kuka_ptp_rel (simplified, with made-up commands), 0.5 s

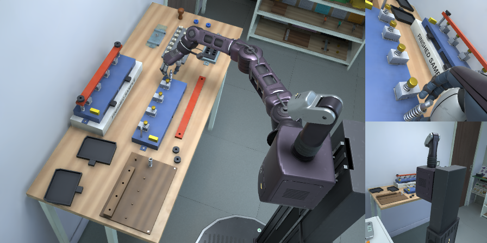R joints 71 72 -81 45 131 -63 -70, 482 -526 70, 2 6 -100, 87 50 4, 26, tips 13 20 105, 20 60 106, 5 58 105, -9 34 51, -18 33 46. Torso joints 703. Base. Camera 381 614 1284, 1 -59 -80, -99 -13 8

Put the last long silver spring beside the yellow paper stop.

PTP_REL {A1 4.76, A2 5.20, A3 0.24, A4 14.59, A5 -7.00, A6 1.76, A7 12.17}
GRIP(24.4)
SET_ring({ring_x 0.3, ring_y -1.5, ring_z 3.6})
SET_little({little_x 0.2, little_y -0.5, little_z 1.1})
